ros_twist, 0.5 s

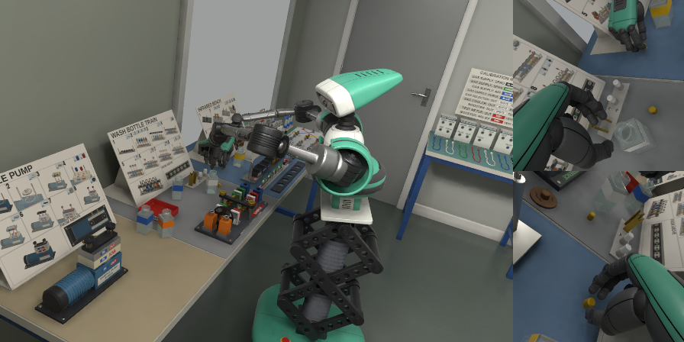R 527 -311 29, 0 -1 -100, 28 96 -1, 18, tips 14 30 125, 24 63 125, 6 63 125, -10 40 66, -21 39 60. L 546 -50 138, 1 0 -100, -53 85 0, 29, tips 15 -25 125, 24 -68 125, 6 -69 125, -10 -40 66, -21 -39 60. Base. Camera 255 1543 882, 5 -91 -42, -98 -14 17

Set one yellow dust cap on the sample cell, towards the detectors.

right_twist: {linear: {x: -0.001, y: 0.001, z: -0.025}, angular: {x: 0.00, y: 0.00, z: 0.00}}
right_gripper: {position: 0.017}
right_thumb: {thumb_x: 0.000, thumb_y: 0.000, thumb_z: 0.000}
right_index: {index_x: 0.000, index_y: 0.000, index_z: 0.000}
right_middle: {middle_x: 0.000, middle_y: 0.000, middle_z: 0.000}
right_ring: {ring_x: 0.000, ring_y: 0.000, ring_z: 0.000}
right_little: {little_x: 0.000, little_y: 0.000, little_z: 0.000}
left_twist: {linear: {x: 0.000, y: 0.000, z: 0.000}, angular: {x: 0.00, y: 0.00, z: 0.00}}
left_gripper: {position: 0.028}
left_thumb: {thumb_x: 0.000, thumb_y: 0.000, thumb_z: 0.000}
left_index: {index_x: 0.000, index_y: 0.000, index_z: 0.000}
left_middle: {middle_x: 0.000, middle_y: 0.000, middle_z: 0.000}
left_ring: {ring_x: 0.000, ring_y: 0.000, ring_z: 0.000}
left_little: {little_x: 0.000, little_y: 0.000, little_z: 0.000}
cmd_vel: {linear: {x: 0.000, y: 0.000}, angular: {z: 0.000}}
